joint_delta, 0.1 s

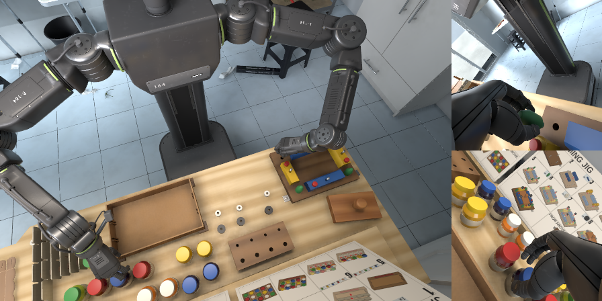R joints 79 69 -102 98 66 -33 26, 540 -329 74, 0 1 -100, 96 28 1, 34, tips 12 16 104, 20 62 105, 5 63 105, -9 34 56, -18 33 50. L joints 80 69 -107 100 121 -70 -107, 372 290 57, 0 0 -100, 58 82 0, 16, tips 13 -23 104, 20 -52 105, 5 -52 105, -8 -35 47, -18 -35 43. Torso joints 676. Base. Camera 658 -36 845, -42 14 -90, 34 94 -1

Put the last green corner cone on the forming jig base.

R500500500500500500500501t500500500i500500500m500499500r500500500l500500500 L469470491468476474415485t502478492i498511496m500510496r500501501l500500500 B500500500
